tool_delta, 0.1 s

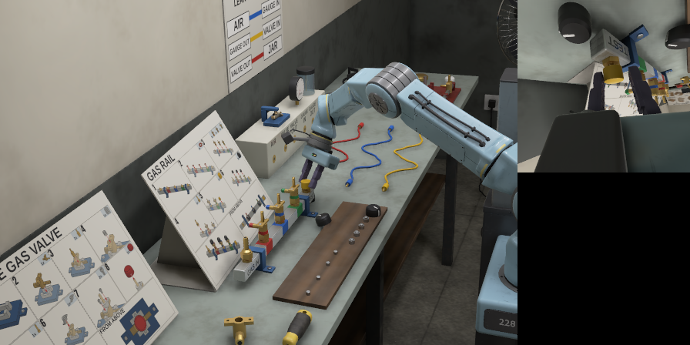R 77 850 1925, -42 87 -27, 55 0 -84, 32. Base. Camera 925, -2 39 92, 100 5 0

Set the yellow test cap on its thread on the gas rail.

R500500500500500500507 B500500500
